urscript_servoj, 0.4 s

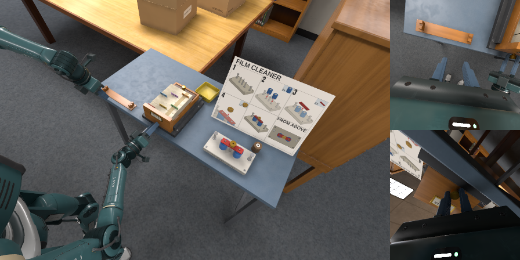R joints 24 0 -62 66 -82 -41 58, 560 80 39, 96 27 0, -18 63 -76, 21. L joints 96 64 -109 120 -113 73 76, 447 286 142, 31 9 -95, 26 -97 -1, 37. Torso joints 469. Base. Camera 330 -379 771, 41 37 -83, 75 -66 7
servoj([0.4271, -0.0019, -1.0790, 1.1435, -1.4314, -0.7088, 1.0186]) # right
rq_move(207) # right
servoj([1.6838, 1.1167, -1.8938, 2.0950, -1.9654, 1.2666, 1.3255]) # left
rq_move(168) # left
set_torso([0.469])
set_base([0.000, 0.000, 0.0000])

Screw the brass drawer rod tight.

servoj([0.3972, -0.0168, -1.0238, 1.1465, -1.4666, -0.6756, 1.9208]) # right
rq_move(255) # right
servoj([1.6830, 1.1157, -1.8943, 2.0945, -1.9664, 1.2660, 1.3263]) # left
